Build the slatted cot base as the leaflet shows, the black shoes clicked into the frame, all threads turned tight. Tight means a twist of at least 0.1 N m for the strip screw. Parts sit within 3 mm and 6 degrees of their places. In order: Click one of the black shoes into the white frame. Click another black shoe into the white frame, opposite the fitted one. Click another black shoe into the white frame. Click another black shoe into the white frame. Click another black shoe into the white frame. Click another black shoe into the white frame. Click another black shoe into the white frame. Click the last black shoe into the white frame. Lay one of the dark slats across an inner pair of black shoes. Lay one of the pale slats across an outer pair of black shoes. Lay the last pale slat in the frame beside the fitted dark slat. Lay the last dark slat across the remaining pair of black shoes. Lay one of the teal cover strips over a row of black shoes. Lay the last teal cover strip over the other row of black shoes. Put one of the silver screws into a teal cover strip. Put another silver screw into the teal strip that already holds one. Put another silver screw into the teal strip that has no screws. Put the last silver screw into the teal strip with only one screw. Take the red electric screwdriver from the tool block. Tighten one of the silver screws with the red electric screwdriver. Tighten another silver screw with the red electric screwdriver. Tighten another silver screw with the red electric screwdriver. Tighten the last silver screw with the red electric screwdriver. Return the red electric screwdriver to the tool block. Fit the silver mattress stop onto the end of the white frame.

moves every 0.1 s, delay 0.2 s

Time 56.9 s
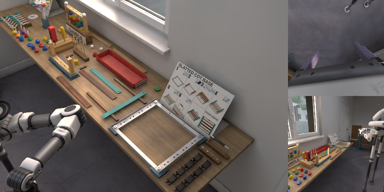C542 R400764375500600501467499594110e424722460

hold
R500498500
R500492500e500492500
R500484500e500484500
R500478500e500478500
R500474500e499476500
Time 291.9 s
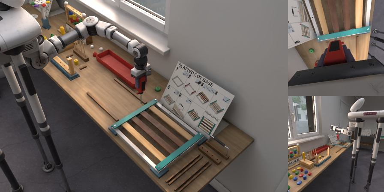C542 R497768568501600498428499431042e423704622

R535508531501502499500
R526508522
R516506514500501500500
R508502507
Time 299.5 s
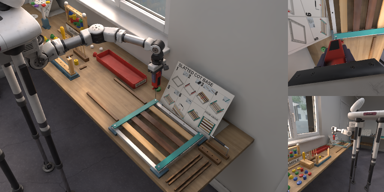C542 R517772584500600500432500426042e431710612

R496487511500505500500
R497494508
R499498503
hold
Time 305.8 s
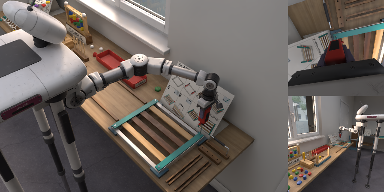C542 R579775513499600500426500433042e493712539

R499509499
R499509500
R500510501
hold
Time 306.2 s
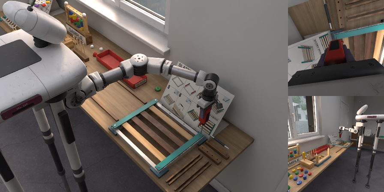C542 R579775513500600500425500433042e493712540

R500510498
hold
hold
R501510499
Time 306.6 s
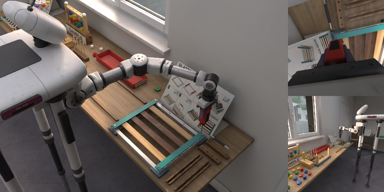C542 R579775513500600499425500433042e493712540

hold
R499510500
hold
R501510499
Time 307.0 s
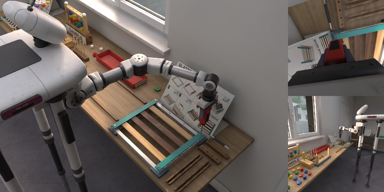C542 R579776513501600500425500433042e493712540

hold
hold
hold
hold
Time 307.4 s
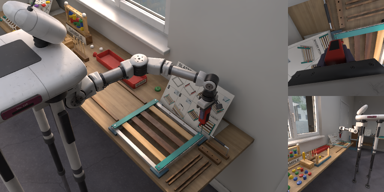C542 R579776513501600500425500433042e493712540

hold
hold
hold
hold
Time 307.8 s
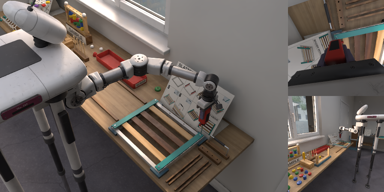C542 R579776513501600500425500433042e493712540

hold
R500509501
hold
hold
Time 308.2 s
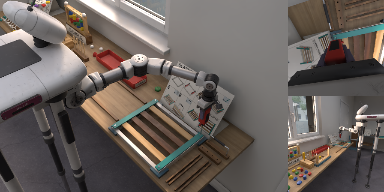C542 R579776513500600499425499433042e493712540

hold
hold
R501504501
R501499500
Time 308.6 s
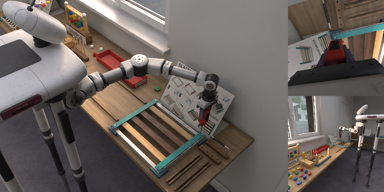C542 R579776513499600499425499433042e493712539

R501498500500499499500
R500497500500497499500
R499498500500494500500
R500499500500492500500
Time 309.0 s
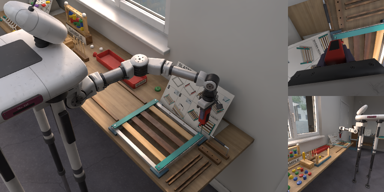C542 R579776513500600499426499433042e493712540

R500499500500494500500
R500497500
R500495501
R500494500
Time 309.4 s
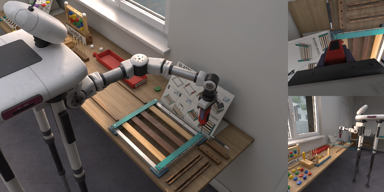C542 R579776513500600499432499426042e493712540

hold
hold
hold
R500496500
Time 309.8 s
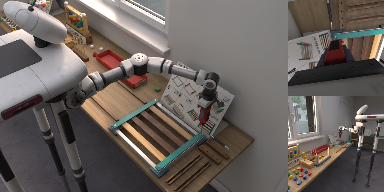C542 R579774513500600499433500426042e493711540

R499492501
R498492502500503500500
R497495504500506500500
R497496505500507500500
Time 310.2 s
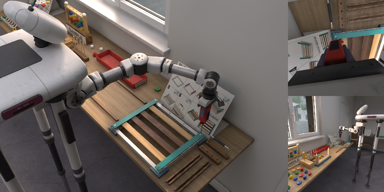C542 R579772513500600499432500427042e493710540

R498497504500506500500
hold
R499499500
hold
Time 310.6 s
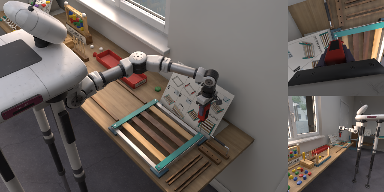C542 R578771515500600499426499433042e492710542

hold
R502501497
R504504494
R503506495
R501506498
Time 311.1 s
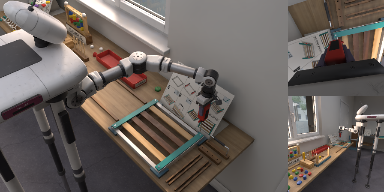C542 R578772515500600499426499433042e492710541

R500505500
R500505500
R500505500
R500505500
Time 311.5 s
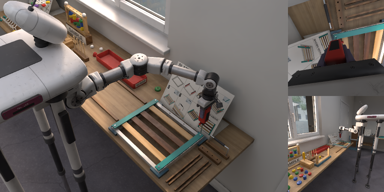C542 R579775513500600499426499433042e493712540

R500504500
R500506500
R500507500
R500508500
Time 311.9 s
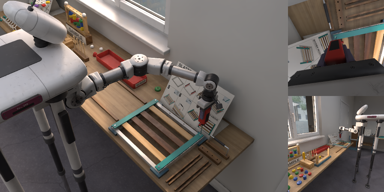C542 R579776513500600499426500433042e493712540

hold
hold
hold
hold
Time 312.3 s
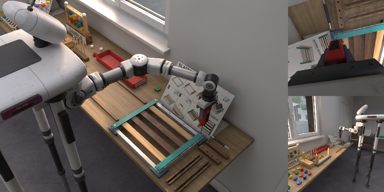C542 R579776513500600499426500433042e493712540

hold
R500509501
hold
hold
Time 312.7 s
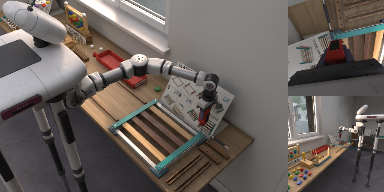C542 R579776513500600499426499433042e493712540

hold
hold
R501503501
R501498500
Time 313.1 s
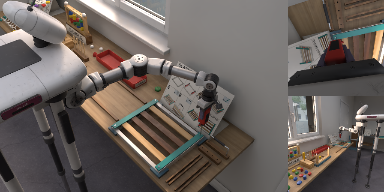C542 R579776513500600498426499433042e493712540

R501497500501499499500
R500497500501498499500
R499498501500494500500
R500499501500491500500
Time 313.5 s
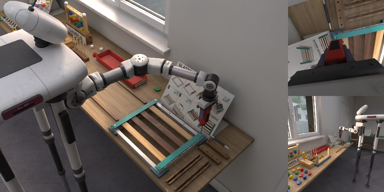C542 R579776513500600499426500433042e493712540

R500498500500494500500
hold
R500495500
R500494500
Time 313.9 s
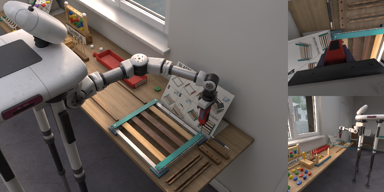C542 R579776513500600500433500426042e493712540

hold
hold
hold
R500496500
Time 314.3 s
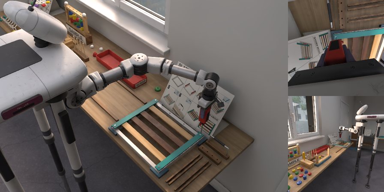C542 R579774513500600500433500426042e493711540

R499493501
R498492503500503500500
R497495504500506500500
R498496504500507500500
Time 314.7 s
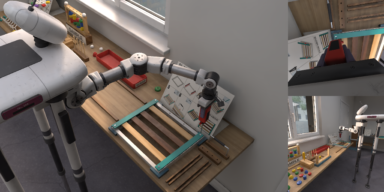C542 R579773513500600500432500427042e493710540

R498497503500506500500
R499497502
hold
R500499500
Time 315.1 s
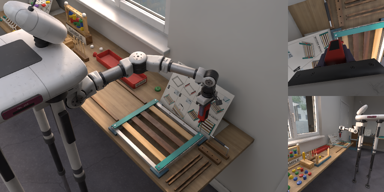C542 R578771515500600500426500433042e492709542

hold
R500500499
R501504497
R503509496
R502510497
R501507499
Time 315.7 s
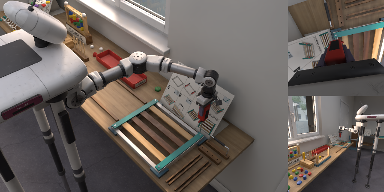C542 R578772515500600500426500433042e492710541

R500505500
R500504500
R500504500
R499504500
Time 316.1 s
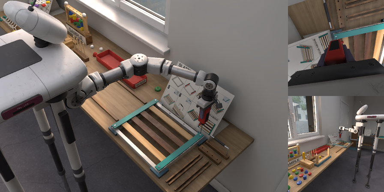C542 R579776514500600499426500433042e493712541

R499505500
R500506500
hold
hold
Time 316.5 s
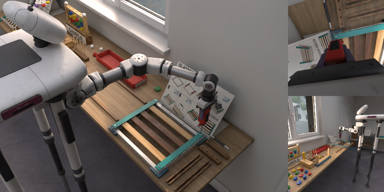C542 R579777514501600500426500433042e492712541

hold
hold
hold
R499507501
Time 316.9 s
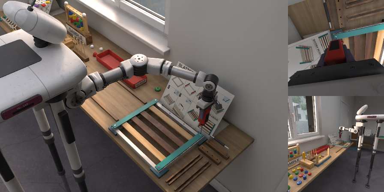C542 R579777514501600500426500433042e493712540

R499508501
hold
R500508500
hold
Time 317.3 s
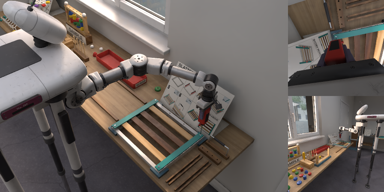C542 R579777514501600499426500432042e492713541

hold
hold
hold
R499509500
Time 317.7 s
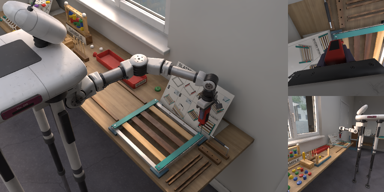C542 R579777514501600499427500431042e493713541

hold
hold
hold
R500503500
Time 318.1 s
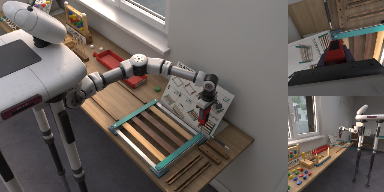C542 R579777514501600499427500432042e493713541

R500499500
R500497500500501501500
R500497500500499501500
R499497500500496501500
R499498500500493500500
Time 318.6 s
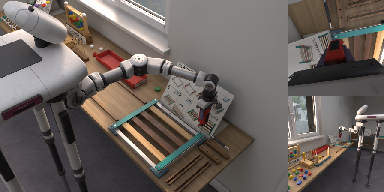C542 R579777514500600499427500432042e493712541

R499497500500495500500
R500497500500498501500
R500495500
R500495500
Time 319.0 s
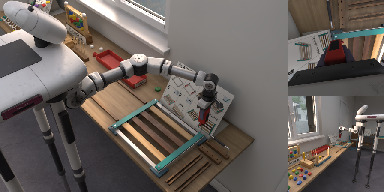C542 R579776514500600499432500427042e492712541

R499496500
hold
hold
hold
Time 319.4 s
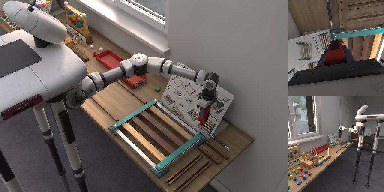C542 R579775514500600499432499426042e493711540

R500495500
R499491499
R495486496
R489484491500500499500
R477485480501501499500
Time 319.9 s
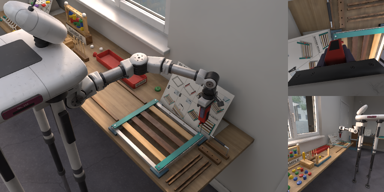C542 R578773513500600499432499426042e493710540

R465488470501502500500
R457493464
R454496462500502501500
R453498461499502501500
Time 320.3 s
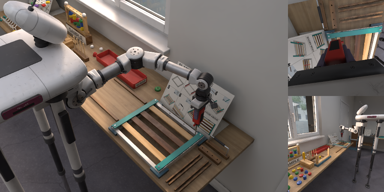C542 R565767501501600501431501428042e487704547

R453499460499502501500
R453500460499502501500
R453500461500502501500
R453501461500502501500
